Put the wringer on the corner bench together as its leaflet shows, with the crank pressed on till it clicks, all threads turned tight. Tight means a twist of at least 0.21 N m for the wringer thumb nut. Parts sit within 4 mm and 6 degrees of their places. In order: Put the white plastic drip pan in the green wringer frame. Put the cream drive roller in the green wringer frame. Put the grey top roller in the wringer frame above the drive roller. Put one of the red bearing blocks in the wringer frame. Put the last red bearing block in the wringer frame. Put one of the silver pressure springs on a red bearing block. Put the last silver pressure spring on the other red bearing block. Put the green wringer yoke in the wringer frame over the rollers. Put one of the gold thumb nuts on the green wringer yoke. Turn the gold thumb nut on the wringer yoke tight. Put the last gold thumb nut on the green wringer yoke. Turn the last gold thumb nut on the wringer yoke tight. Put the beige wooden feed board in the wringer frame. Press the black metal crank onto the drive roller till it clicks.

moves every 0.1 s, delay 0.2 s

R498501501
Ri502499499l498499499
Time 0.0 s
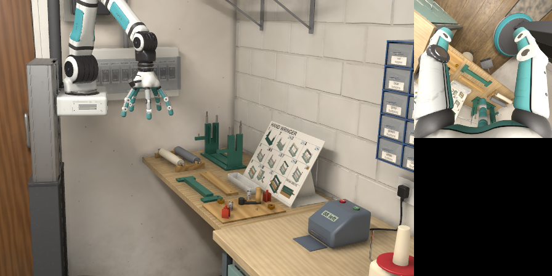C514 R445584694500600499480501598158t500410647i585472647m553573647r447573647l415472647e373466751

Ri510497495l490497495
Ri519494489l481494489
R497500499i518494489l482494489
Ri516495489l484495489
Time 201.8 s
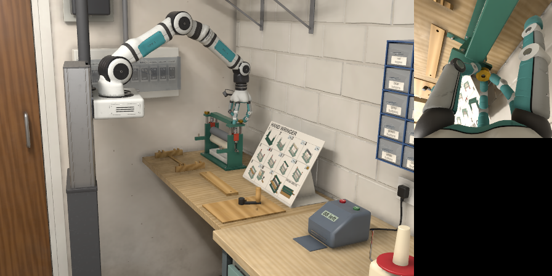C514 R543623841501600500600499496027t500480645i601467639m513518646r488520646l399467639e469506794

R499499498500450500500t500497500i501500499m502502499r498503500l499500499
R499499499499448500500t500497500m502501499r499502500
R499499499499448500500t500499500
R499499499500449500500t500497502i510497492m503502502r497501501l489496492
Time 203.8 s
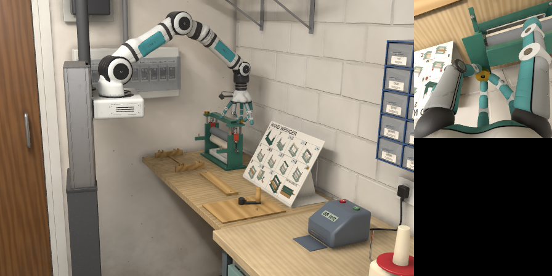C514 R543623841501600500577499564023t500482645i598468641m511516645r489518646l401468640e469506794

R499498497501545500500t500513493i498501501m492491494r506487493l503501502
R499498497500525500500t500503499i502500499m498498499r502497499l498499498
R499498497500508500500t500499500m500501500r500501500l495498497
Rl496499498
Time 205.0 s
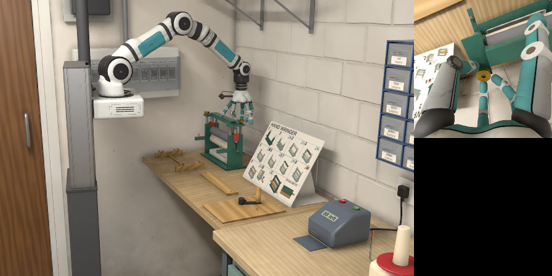C514 R543623841500600500567500574037t500474646i605466636m516522646r485522646l396466637e469506794

R499499499500450499500m498497500
R499499498500466500500t500505500m497496500r502496500
R499499498500486500500t500505500m497496500r503496500
Rm498496500r502497500
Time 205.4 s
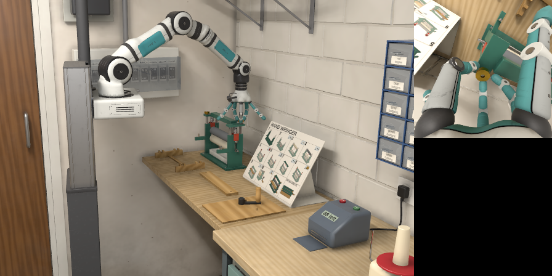C514 R543623841501600501499499600033t500476647i609465633m514521646r486519646l387463629e469506794

R498499499500502500500t500503499m500498499r502498499
R498499499500519500500t500512493i501499499m496492495r507491494l503501502
R499499498500540500500t500516490i497501502m494489493r509487491l507502506
R499499498500549500500t500509495i494502505m496495497r505491495l506502505
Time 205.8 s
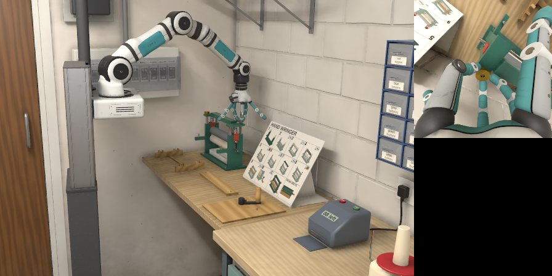C514 R543623841501600501498499600027t500480647i609465633m512518646r487518647l387463629e469506794

R499498498501551500500t500510495i494502505m495494496r505488494l506502505
R499498498501552500500t500515491m491490493r507484491l506502505
R499498498501552501500t500518489i498500501m490488491r509482489l506502505
R499498498501551501500t500518488m489487491r509481488l506502504
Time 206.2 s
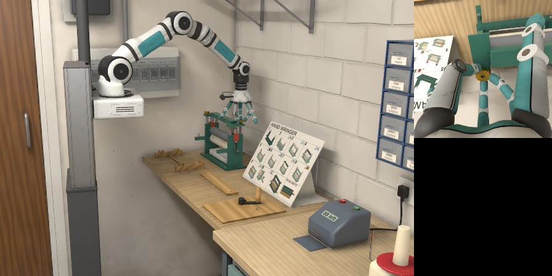C514 R543623841501600501566499575024t500482645i602467639m512516645r489519646l394465635e469506794

R499498498500551500500i499500501l506502504
R499498497500542500500t500510494m494493495r505489494l502501501
R499498497500522500500t500501500i501500500m499499500r500499500l497499498
Rt500499500m500501500r499501500l496499497
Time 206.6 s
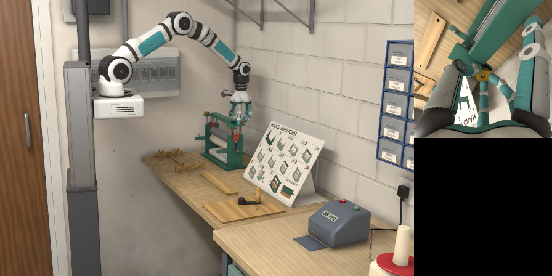C514 R543623841501600500600499508023t500482645i600467639m512516645r489518646l401468640e469506794

Rl496499498
R499498498500489500500t500500499m499501500r499500500
R499499498500468500500t500499500m499501499r499500500
R499499499500453500500t500496500m501503499r497503500
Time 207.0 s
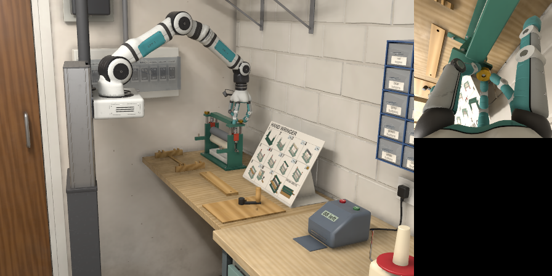C514 R543623841501600500600499498028t500480645i599468640m514518646r489520646l397467638e469506794

R499499499500449500500t500496500m502502499
R499499499500449500500t500497500m503502499
R499498499500449500500t500498500i505498496m502501500l498499498
R499498499500448499500t500500501i514496489m501501502r499498500l490497491
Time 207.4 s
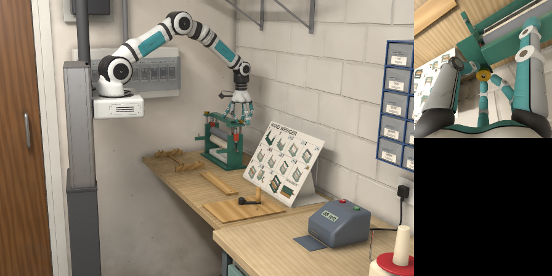C514 R543623841501600500578499563034t500476645i599468640m514520645r486522646l397467638e469506794

R499499499500448499500t500502501m498498502r501496500
R499500499499452500500t500503501m496495501
R499500499499471500500t500504500m498497500r502496500l497499497
R499499498500490500500t500503500m498496500r502496500
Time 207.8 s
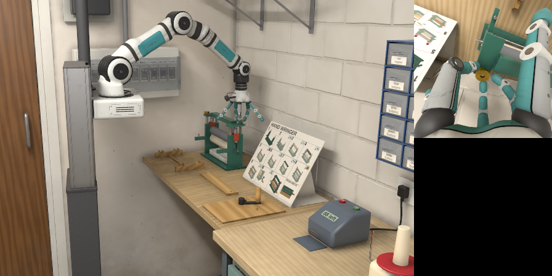C514 R543623841501600501510499599034t500476646i609465633m515521646r486521646l389464631e469506794

Rt500503499i502499498m500497499r501498499
Rt500511494i499500500m496491495r505492495l503501503
R499499499500504500500t500517490i496501503m493487492r509487491l506502505
R499499499500523500500t500515491i493502506m494489494
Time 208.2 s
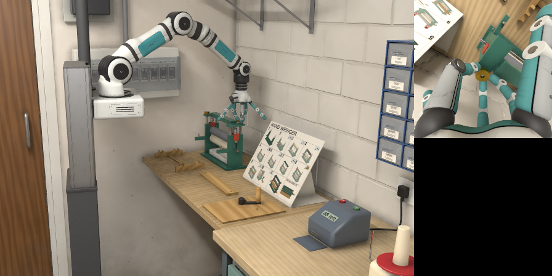C514 R543623841500600500493500600027t500479646i611464631m511518646r487519647l387464629e469506794

R499498499500542500500t500516491i494502504m493489494r509486492l506502505
R499498498501550500500t500518489i496501503m491488492r509484490l506502505
R499498498501551500500t500522486m488485489r511481488l506502504
R499498498500552500500t500524484i495502503m487483488r512479486l506502504
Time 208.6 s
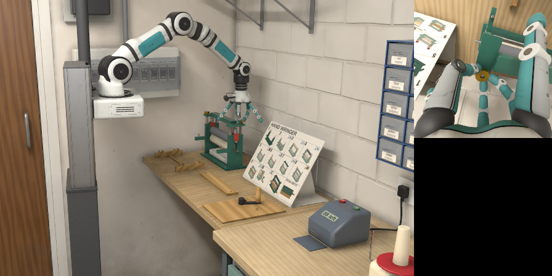C514 R543623841500600500536500593023t500482645i602467638m511516645r489518645l394466635e469506794

R499498498500552500500t500523485i496501502l507502504
R499497498500551500500t500522485i497501502m488484488l507502504
R499497497501551500500t500521486i496501502m489485489r510480487
R499498497501538500500t500510494i498501501m494492495r505490495l501500500
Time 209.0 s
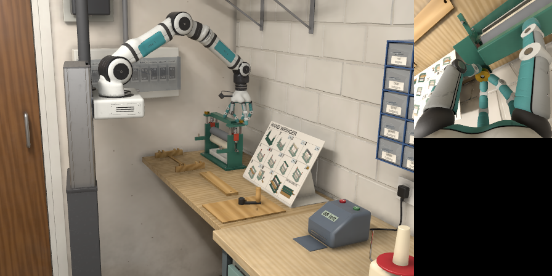C514 R543623841501600500592499540023t500482645i598468641m510516645r489518645l402468640e469506794

R499497497500517500500t500500501i501500500m499500500r500499500l496499498
Rt500499500m500501500r499500500
Rr499500500
R499499497500485500500t500500499m499500499r499500499
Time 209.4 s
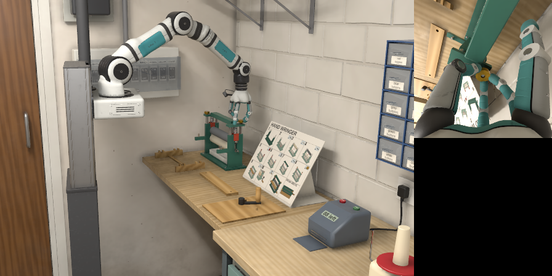C514 R543623841501600500600499496025t500481646i598468641m512517646r489519646l403468640e469506794

R499499498500464500500t500499499m499501499r499501499
R499499499500452500500t500497499m501502499r498503499
R499499499500449500500t500497499m502502499r498503500
R499499499499448500500r499501500
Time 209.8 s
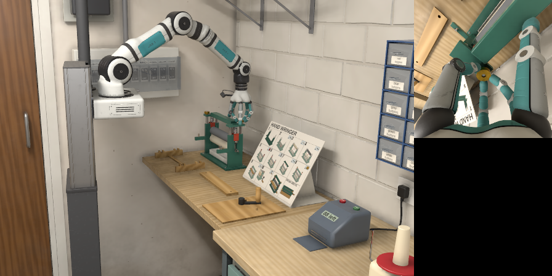C514 R543623841501600501595499531029t500479645i598468641m511520646r488520645l400468639e469506794

R499499499499448499500t500498501i502499498m502501500r499500501l496499497
R499499499500449499500t500499502i515495488m502499502r498499502l487495490
R499498498500449500500t500501502m501498502r500497502
R499498498500455500500t500503501
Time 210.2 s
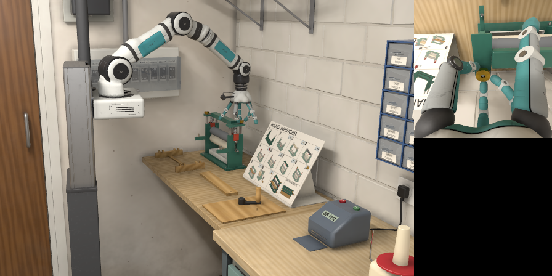C514 R543623841501600500544499590034t500476645i598468641m514521645r486522646l399468638e469506794

R499499499500474500500t500504500m497496500r503495500
Rt500502499i503499497m499498499r502498499l499500499
Rt500510495i500500499m495491496r506491495l502501502
R499499498500507500500t500516491i497501503m493488493r509488492l505502505
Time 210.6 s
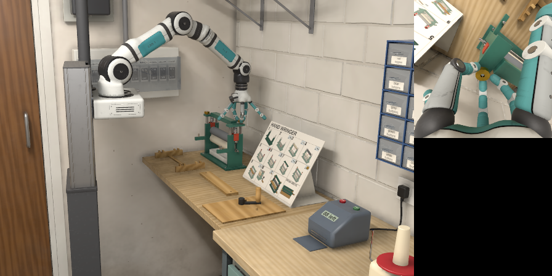C514 R543623841500600501492500600029t500478647i611464631m512519647r486518647l388463630e469506794

R499499498500527500500i494502505r509487492l506502505
R499498498500545500500t500515492i494502505m493490494r509486492l506502505
R499498499501551500500t500516491i494502504m492489493r508485491l506502505
R499498498501551500500t500519489i495502504m490487491r510482489l506502505
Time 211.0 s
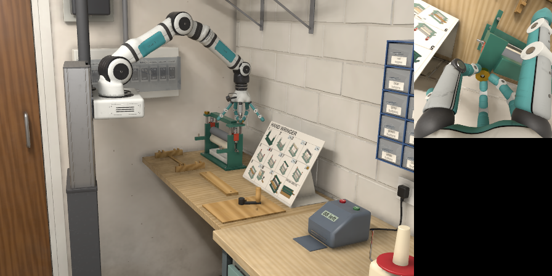C514 R543623841500600500521500598024t500481645i606466635m511516645r489518646l393465634e469506794

R499498498500552500500t500521487i496501503m489486490r511481488l506502505
R499498498500552500500t500520488i495502503r510480488l504501503
R499498498501551500500t500519488i498500501
R499498498501550500500t500516490m491488492r508483490
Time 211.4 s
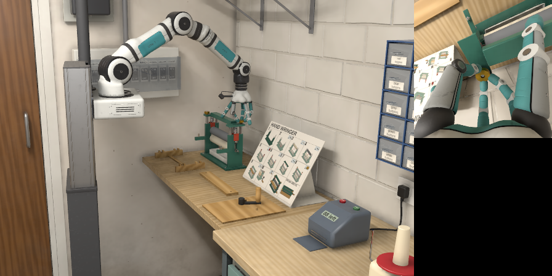C514 R543623841501600500584499554023t500482645i601467639m511516645r489518646l399467639e469506794

R499498497500534500500t500507496i502499499m496495497r503493496
R498498497500513500500t500500499m499500500r500501500l499500500
Rt500499500i501500500m500501500
R499498498500498500500r499500500
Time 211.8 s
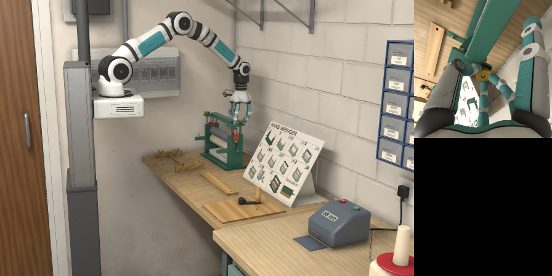C514 R543623841501600500600499497024t500481645i600467640m512516645r489519646l400467640e469506794

R499499498500481500500t500499500m499500499r499500500
R499499498500461500500t500498500m500501499r498501500
R499499498499451500500t500496500m502503499r497503500
R499499499499448500500m503502499r498503500
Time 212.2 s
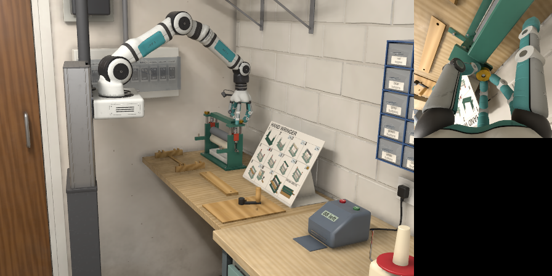C514 R543623841501600501599499516028t500479645i599468641m512519646r488520646l401468640e469506794

R498499499500448500500t500498500
R499499499500449500500t500498500i505498496m502501500r499501500l494498496
R500499499500449500500t500501501i514495488m500499502r501496500l487496489
R499499499500448500500t500502501r501495500
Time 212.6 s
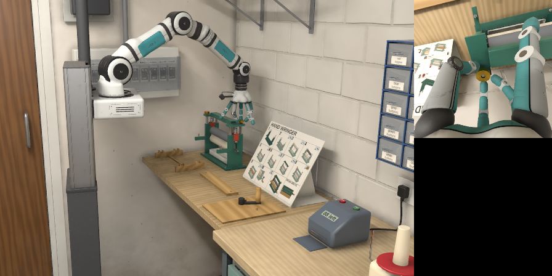C514 R543623841501600501558499582035t500476645i598468641m514521645r486523646l400468640e469506794

R499499499500458499500t500503501m499498501l491497492
R499499499500480499500t500504500m498496500r502496500
R499499498500495500500t500503500m498495500r502497500
Rt500506497i504499496m498494498r503495498l501500501
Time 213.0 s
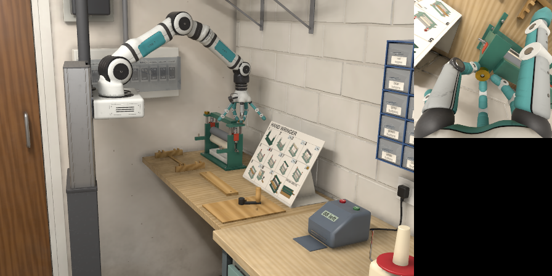C514 R543623841501600501494499600031t500478646i608464634m513521647r487519647l388464630e469506794

Rt500515491i501500499m494489493r508488492l505501504
R498499499500510500500t500516491i497501502r509487491l506502505
R499499499500531500500i495502504m495491495r509487492l506502505
R499498498500546500500t500516492i496502503m494491495r508486492l506502505
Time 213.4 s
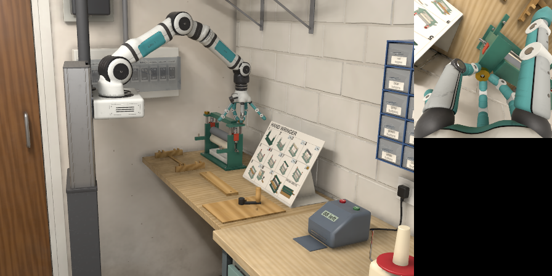C514 R543623841501600501495499600024t500481645i607465634m510516645r488517646l390464632e469506794

R498498498500551500500t500519489i498501501m491489493r509482490l506502505
R499498499501552500500t500521487m489486490r511479487l506502504
R499498498501552500500t500520488i501499499m490487491r510480488l506502504
R499498498501552500500t500518489m491488492r509481488l506502504
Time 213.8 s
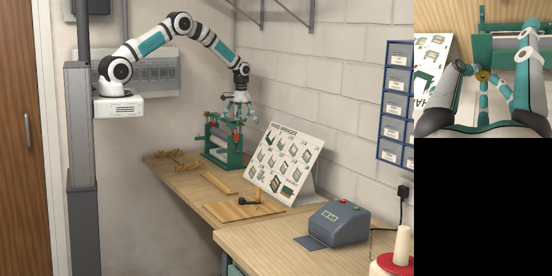C514 R543623841501600500560499580023t500482645i598468641m510516645r489518646l397466637e469506794

R499498498500551501500i503499498r508481489l507502504
R499498498500548501500t500513493i504500497m493492495r506486492l504501502
R498498498500530500500t500505498i501500499m498497498r502495498l499500499
R498498498500511499500t500499500i500499500m500501500r500501500l495499497
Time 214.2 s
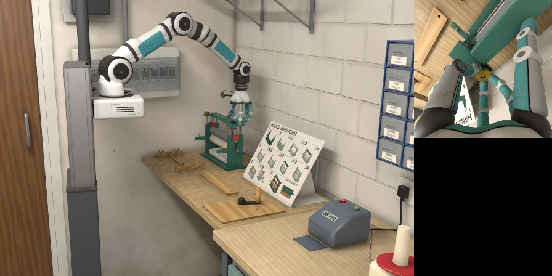C514 R543623841500600500599500514023t500482645i597468642m510517645r489518646l405469642e469506794

hold
R499498498500495500500m500500499r499500499
R499499498500477500500t500499499m500500499r499500499
R499499498500458500500t500496500i503499498m501502500r497501500l498499499
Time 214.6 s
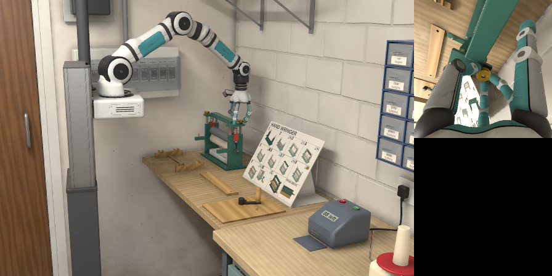C514 R543623841501600500600499496028t500480646i596468643m512519646r489520647l401468640e469506794

R499499498500450500500t500493500i507498495m504504500r496503500l494498496
R499499499500448500500t500494501i507499495m505504500l491497493
R499499499500448500500t500496501i511498492m504503501l491497493
R499499499500449499500t500499501i512497490m502501501r499499500l491497493
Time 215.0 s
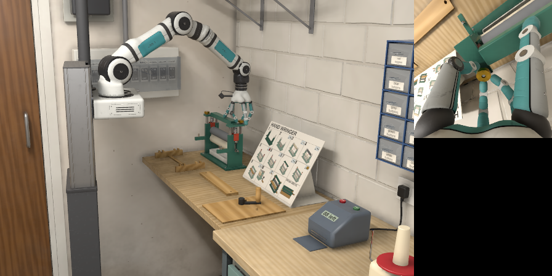C514 R543623841501600500583499556035t500475646i600466640m514521646r486522646l397467638e469506794

R500499499500449499500t500503501m498497501r502496501
R499498499499448500500t500505500r502496500
R499499498499462500500t500505500m497496500r503496500
R499499499500483500500t500505500i503499497m497495500r503496500
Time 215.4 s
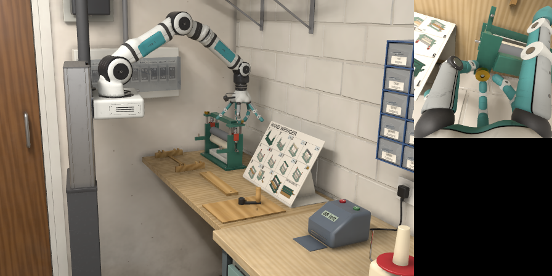C514 R543623841501600501518499598037t500474647i609465633m516522647r485521647l388464630e469506794

Rt500501500m500496500r501499500
R499499498500501500500t500510495i501500499m497492496r505493496l500500499
R499499498500515500500t500519488i498500501m493486491r510486490l502501502
R499499498500536500500t500522486i495502504m491485490r512483488l505502505
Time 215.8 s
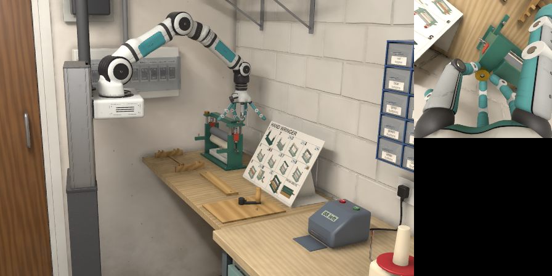C514 R543623841500600500493500600028t500478647i610464632m511519647r487518647l389464631e469506794

R499498499501548500500t500513492i493502505m494492495r507487492l507502506
R499497499501551500500t500517490i496502503m491490493r508483490l507502505
R499497498500551500500t500522486i498500501m489486490r510479487l505501504
R499498498500551500500i501500499m488485489r510479486l504501503
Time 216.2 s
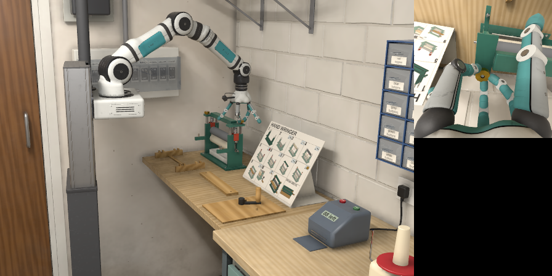C514 R543624841500600501547499588023t500481645i601467639m511516645r490518646l395466636e469506794

R499497498500552500500m488486489l505502503
R499497498501552500500i503500498l502501501
R499497498500545500500t500514492i504499497m492491494r507485492
R498497497500526500500t500503499i501500500m498498499r502496499l497499498
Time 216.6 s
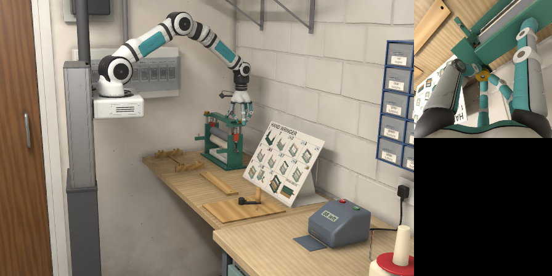C514 R543624841500600500596500529023t500482645i597467642m510516645r490518646l402468641e469507794

Rt500499500i501499499m501500500r499500500l499499500
Rr499500500
R499498498500493500500t500500499i500499500m500500499r499500499l499500500
R499499498500473500500t500499499i498500502m499500499r499500499
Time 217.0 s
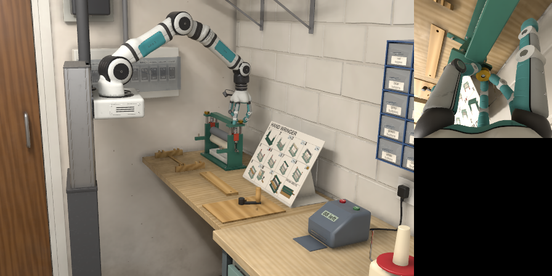C514 R543623841501600501600499496027t500480646i597468642m512518646r490520647l400467639e469506794

R499499498499455500500t500496500i500500501m501503499r497502499l498499498
R499499499499449499500t500495500i502500499r497503500
R499499500500448500500t500496500m503501499
R499499499500448500500t500499500m501500500r499501500
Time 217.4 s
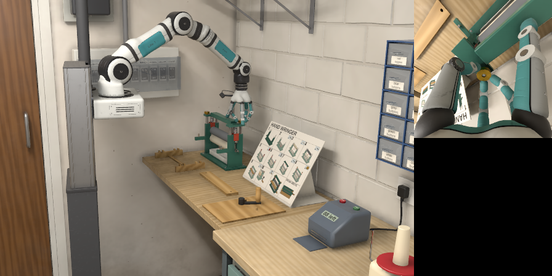C514 R543623841501600500591500542031t500478645i597467642m512521645r488521646l400468640e469506794

R499499498500449500500t500499502i514496489m503501502r498499501l485496488
R499499499500449499500t500502502i514496488m500499502r500496501l485496488
R499499499500450499500t500503501m499498501
R499499499500466500500t500505500m498496500r503496500
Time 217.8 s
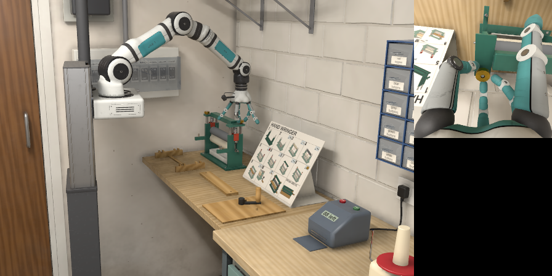C514 R543623841500600500533499594036t500475646i604466637m515522646r485522646l396466637e469506794

R499499498500487500500t500504500m497496500r503496500
Rt500501500m500497500r501499500
Rt500505497i504499497m500496498r503496497l501500500
R499500499500502500500t500512493i501500499m497492495r507491494l504501503
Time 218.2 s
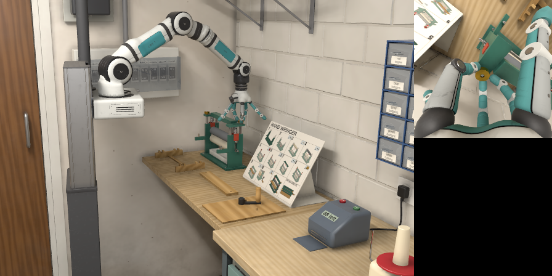C514 R543623841501600501493499600028t500479647i608465633m511519646r487518647l387464629e469506794

R499499499500518500500t500516491i497501503m495490494r509488492l506502505
R499498499500539500500t500515491i494502505m495491495r508487492l506502505
R498498499500549500500t500522486i494502505m489486490r511481487l506502505
R498498498501551500500i494502505r511480487l506502505
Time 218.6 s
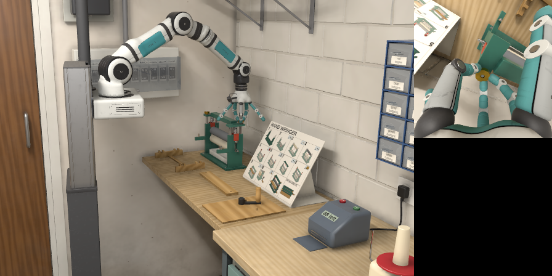C514 R543624841501600500513500599024t500481645i608465634m511516645r489518646l392465633e469506794

R499498498501552500500t500523485i494502504r511479486l506502504
R499498498501552501500t500522486m489485490l506502504
R499498498500551501500l507502504
R499498498500551500500i496502503r510478486l507502504
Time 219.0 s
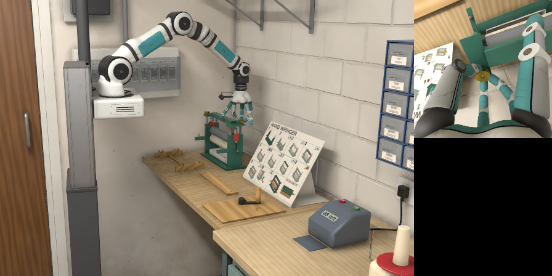C514 R543624841501600500580499560023t500482645i600467640m510516644r489518646l399467638e469506794

R499498498500542500500t500512493i498501501m493492495r506487493l502501501
R498498497500522500500t500501500i501500500m499499500r500499500l497499498
Rt500499500m500501500r499500500
Rr499500500l496499498
